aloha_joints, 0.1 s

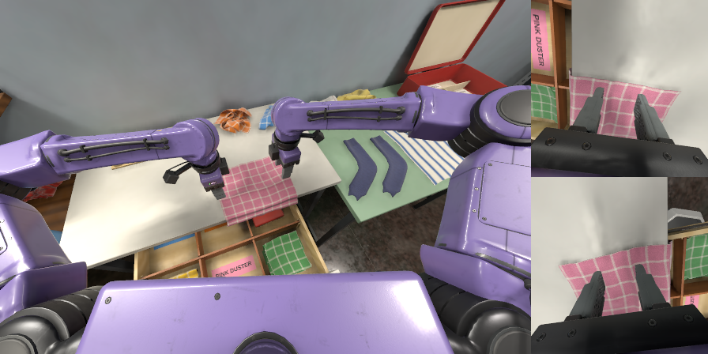R joints 114 30 68 108 -47 -90 -10, 447 -69 172, 0 -1 -100, -95 -31 0, 45. L joints 105 50 78 128 -51 -101 35, 380 134 172, -1 0 -100, 95 30 -1, 45. Torso joints 690. Base. Camera 119 -2 649, 53 -2 -85, -3 -100 0
[1.832, 0.874, 1.365, 2.226, -0.887, -1.769, 0.614, 0.48, 1.981, 0.523, 1.184, 1.882, -0.819, -1.566, -0.171, 0.48, 0.690, 0.000, 0.000, 0.000]

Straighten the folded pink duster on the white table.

[1.817, 0.861, 1.358, 2.229, -0.912, -1.752, 0.622, 0.48, 1.973, 0.534, 1.175, 1.900, -0.842, -1.550, -0.169, 0.48, 0.690, 0.000, 0.000, 0.000]
